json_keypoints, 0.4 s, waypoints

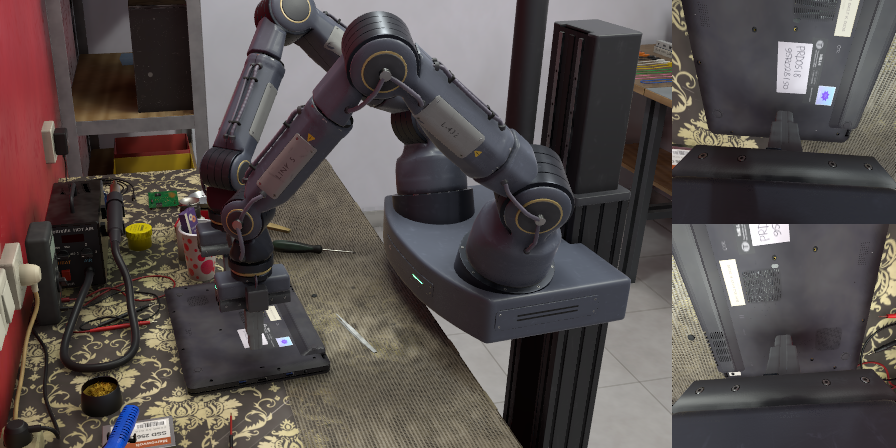R 477 -92 50, -1 0 -100, 100 0 -1, 0. L 478 106 51, -1 0 -100, -100 1 1, 0. Base. Camera 691 1191 747, -28 -87 -41, -95 30 1
{"right": {"points": [477.9, -92.1, 170.2, 466.6, -92.1, 50.3, 486.6, -92.0, 50.1]}, "left": {"points": [479.8, 106.1, 171.3, 468.5, 106.5, 51.4, 488.5, 106.4, 51.2]}, "base": [0.0, 0.0, 0.000]}

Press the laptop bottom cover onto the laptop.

{"right": {"points": [576.8, -69.3, 168.1, 565.9, -69.2, 48.2, 586.3, -69.1, 48.0]}, "left": {"points": [579.3, 105.4, 169.7, 568.6, 105.8, 49.8, 588.6, 105.7, 49.7]}, "base": [0.1, -0.2, 0.000]}
